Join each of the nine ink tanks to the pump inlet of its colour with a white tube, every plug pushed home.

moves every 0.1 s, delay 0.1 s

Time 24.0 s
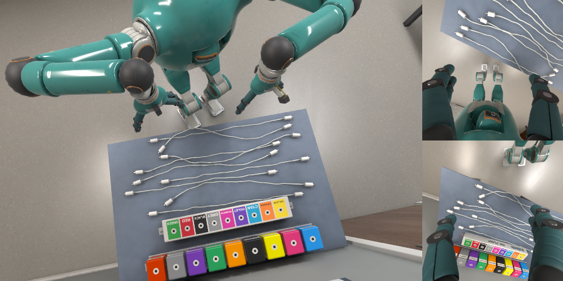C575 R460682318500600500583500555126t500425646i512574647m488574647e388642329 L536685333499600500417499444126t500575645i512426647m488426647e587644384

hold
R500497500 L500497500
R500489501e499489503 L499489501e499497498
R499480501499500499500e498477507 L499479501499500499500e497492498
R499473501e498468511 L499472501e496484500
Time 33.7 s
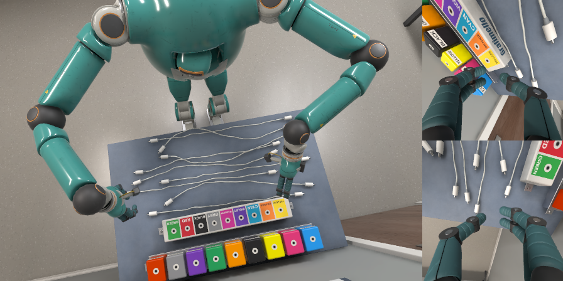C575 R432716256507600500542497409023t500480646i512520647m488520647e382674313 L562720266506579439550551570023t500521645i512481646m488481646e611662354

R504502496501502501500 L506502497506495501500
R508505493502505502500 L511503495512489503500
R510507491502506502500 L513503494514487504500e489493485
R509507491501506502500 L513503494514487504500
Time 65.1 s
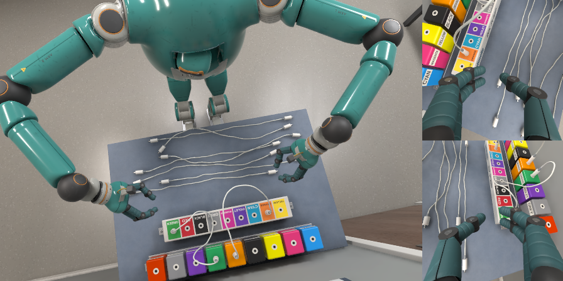C575 R451708255564576486511473404024t500479646i512520647m488520647e368654323 L557711281461587470459513590024t500521645i512480646m488480647e617653364

R473513511505496518500 L498518505508506486500e488498479
R473512510505497518500 L499518504508506486500
R474514510505498518500 L499518504508506486500
R475516509504498519500 L498518503508508487500
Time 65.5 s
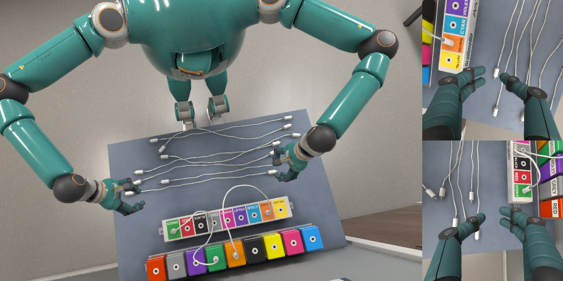C575 R438713260542590495522485404024t500479646i512520647m488520647e369651323 L556719283478596483469509595024t500521645i512480646m488480647e612653355

R476518510503499519500 L499519502508509488500
R478520509503500519500 L499519501508510489500
R482523508503500518500 L499519500507511490500
R487528506502500516500 L499519499506511491500
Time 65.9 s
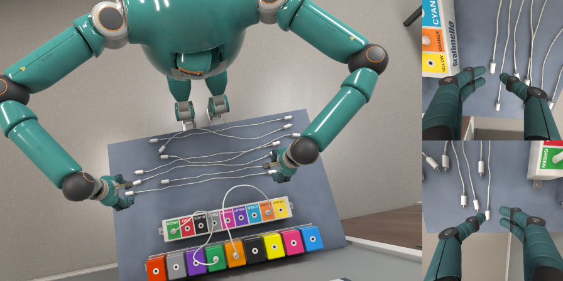C575 R428721264516599500525496403024t500479646i512520647m488520647e370650321 L556727285493600497483502599024t500521645i512480646m488480647e605655346

R491531504502501514500 L499519500504510493500
R497528502501501510500e512507488 L499517500503507495500
R500522500500501507500 L500514500501505497500
R500515500500500504500 L500510500
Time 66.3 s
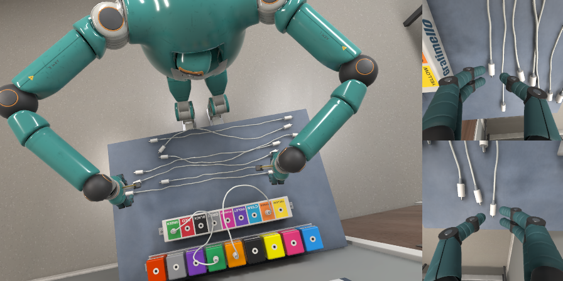C575 R424733265498600502525502403024t500479646i512520647m488520647e375653317 L556735285503600504496497600024t500521645i512480646m488480647e600659340

R500511500 L500507500
L500504500500500500500
hold
hold
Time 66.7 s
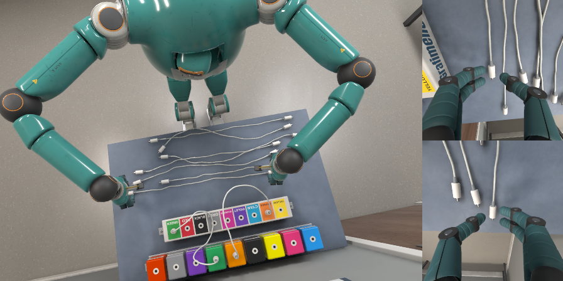C575 R424737265495600502525503403024t500479646i512520647m488520647e376655315 L556737285503600503498497600024t500521645i512480646m488480647e599661339

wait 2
R501503500 L500502499
R501506500 L499505498
R501510501 L499510498500499500500
R501512500 L499512499500498500500e496503497
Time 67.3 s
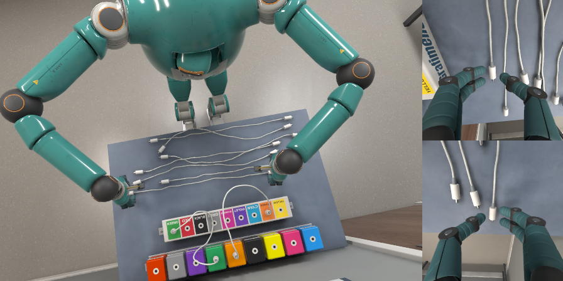C575 R424739265496600502525503403024t500479646i512520647m488520647e377655315 L556739284503600503497497600024t500521645i512480646m488480647e599661339

R500513500 L500513499
R500513500 L500512499500499500500
R500511500 L500512501
R501506499 L500507500
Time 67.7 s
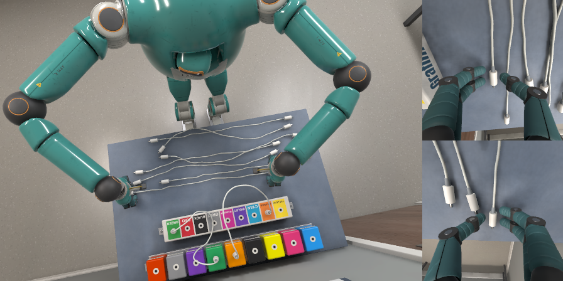C575 R424744266496600502525503403024t500479646i512520647m488520647e377658314 L556744284503600504495496600024t500521645i512480646m488480647e597663338

R500503500
R500503501501500500500i500502500 L500502500
hold
hold
